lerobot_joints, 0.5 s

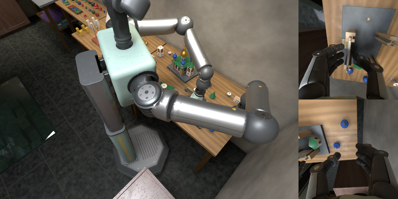R joints 105 49 -125 100 -65 6 -152, 524 -322 972, 0 0 -100, 36 -93 0, 39, tips 0 -29 145, 23 27 147, 0 28 147, -23 28 146. L joints 91 -10 -115 86 -62 7 29, 400 -125 911, -9 -4 -99, 92 37 -10, 21, tips 0 20 144, 23 -19 147, 0 -18 146, -23 -19 147. Torso joints 835. Base. Camera -33 -574 1865, 16 54 -82, 93 -36 -5
{"right_j1.pos": 105.2, "right_j2.pos": 49.0, "right_j3.pos": -124.9, "right_j4.pos": 100.1, "right_j5.pos": -65.0, "right_j6.pos": 5.5, "right_j7.pos": -152.0, "right_grip.pos": 31, "right_thumb_x.pos": 0.0, "right_thumb_y.pos": -29.0, "right_thumb_z.pos": 145.0, "right_index_x.pos": 23.0, "right_index_y.pos": 27.5, "right_index_z.pos": 146.6, "right_middle_x.pos": 0.0, "right_middle_y.pos": 27.6, "right_middle_z.pos": 146.6, "right_ring_x.pos": -23.0, "right_ring_y.pos": 27.5, "right_ring_z.pos": 146.4, "left_j1.pos": 90.6, "left_j2.pos": -9.9, "left_j3.pos": -115.1, "left_j4.pos": 86.2, "left_j5.pos": -61.8, "left_j6.pos": 7.0, "left_j7.pos": 28.7, "left_grip.pos": 17, "left_thumb_x.pos": 0.0, "left_thumb_y.pos": 20.2, "left_thumb_z.pos": 144.4, "left_index_x.pos": 23.0, "left_index_y.pos": -18.6, "left_index_z.pos": 146.6, "left_middle_x.pos": 0.0, "left_middle_y.pos": -18.5, "left_middle_z.pos": 146.4, "left_ring_x.pos": -23.0, "left_ring_y.pos": -18.5, "left_ring_z.pos": 146.7, "t1.pos": 835.5, "forward.pos": 0.0, "left.pos": 0.0, "turn_left.pos": 0.0}

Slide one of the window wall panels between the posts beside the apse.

{"right_j1.pos": 105.4, "right_j2.pos": 49.1, "right_j3.pos": -124.8, "right_j4.pos": 100.2, "right_j5.pos": -65.2, "right_j6.pos": 5.7, "right_j7.pos": -152.0, "right_grip.pos": 31, "right_thumb_x.pos": 0.0, "right_thumb_y.pos": -29.5, "right_thumb_z.pos": 144.9, "right_index_x.pos": 23.0, "right_index_y.pos": 27.2, "right_index_z.pos": 146.5, "right_middle_x.pos": 0.0, "right_middle_y.pos": 27.7, "right_middle_z.pos": 146.6, "right_ring_x.pos": -23.0, "right_ring_y.pos": 27.7, "right_ring_z.pos": 146.4, "left_j1.pos": 95.4, "left_j2.pos": 4.4, "left_j3.pos": -113.5, "left_j4.pos": 108.0, "left_j5.pos": -63.7, "left_j6.pos": 3.3, "left_j7.pos": 34.2, "left_grip.pos": 27, "left_thumb_x.pos": 0.0, "left_thumb_y.pos": 26.7, "left_thumb_z.pos": 144.4, "left_index_x.pos": 23.0, "left_index_y.pos": -24.9, "left_index_z.pos": 146.6, "left_middle_x.pos": 0.0, "left_middle_y.pos": -24.7, "left_middle_z.pos": 146.4, "left_ring_x.pos": -23.0, "left_ring_y.pos": -24.9, "left_ring_z.pos": 146.7, "t1.pos": 833.0, "forward.pos": -0.1, "left.pos": 0.2, "turn_left.pos": 0.0}
